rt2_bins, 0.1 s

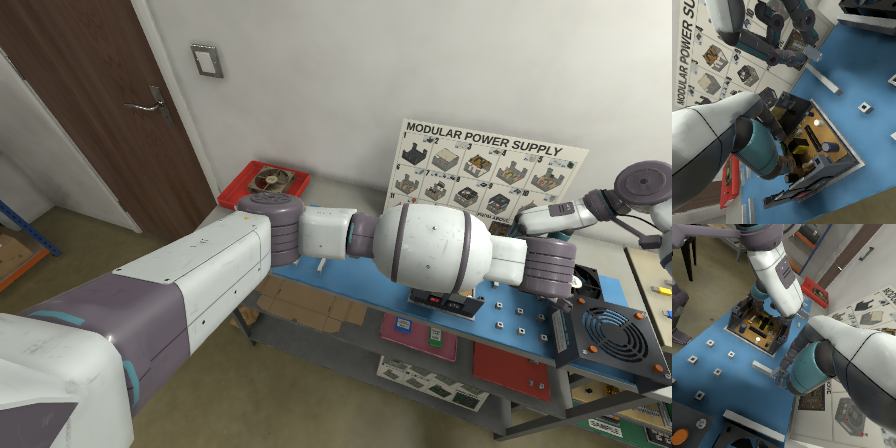R 644 -304 954, 0 1 -100, 8 100 1, 0, tips 22 45 153, 24 75 155, 9 56 79. L 571 -148 927, -1 47 -89, -100 7 5, 17, tips 21 -32 153, 23 -84 155, 9 -54 86. Base. Head 14 48. Camera 140 20 1517, 64 16 -75, 25 -97 0

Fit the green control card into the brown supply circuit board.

0 128 128 128 128 128 128 255 128 128 128 128 128 128 128 128 128 128 128 128 128 128 128 250 128 128 128 128 128 128 128 128 128 128 128 128 128 128
